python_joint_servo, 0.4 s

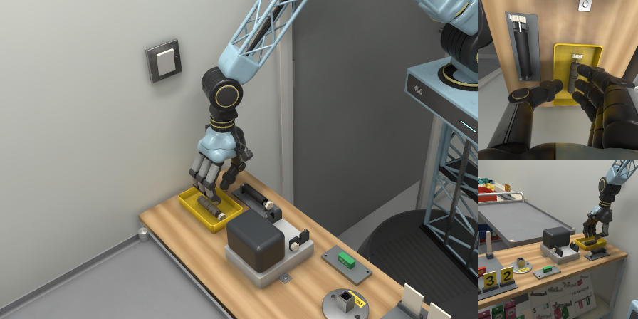R joints 5 41 2 98 1 36 -20, 778 -28 69, 9 3 -100, 95 28 9, 21, tips 0 -2 170, 30 42 178, 0 42 178, -30 42 178. Torso joints 526. Camera 1084 1014 975, -26 -75 -61, -93 37 -7
arm.servo_j([0.083, 0.715, 0.041, 1.712, 0.013, 0.630, -0.354])
arm.gripper.move(0.021)
arm.move_thumb(0.000, -0.002, 0.170)
arm.move_index(0.030, 0.042, 0.178)
arm.move_middle(0.000, 0.042, 0.178)
arm.move_ring(-0.030, 0.042, 0.178)
torso.move(0.526)

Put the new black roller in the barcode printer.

arm.servo_j([0.159, 0.578, 0.117, 2.049, 0.059, 0.321, -0.410])
arm.gripper.move(0.022)
